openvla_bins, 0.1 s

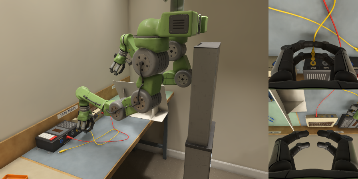R -131 -113 1357, -35 81 48, -43 31 -85, 20, tips 18 -18 131, 18 18 131, -18 18 131, -18 -17 131. L -300 264 1211, -1 95 32, -43 29 -85, 0, tips 18 6 129, 18 -5 129, -18 -10 129, -18 10 129. Base. Camera 660, -2 -95 -31

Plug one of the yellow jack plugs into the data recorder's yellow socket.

128 128 128 128 128 128 39 128 128 128 128 128 128 128 128 128 128 128 128 126 131 129 126 129 127 0 128 128 128 128 128 128 128 128 128 128 128 128 128 128 128
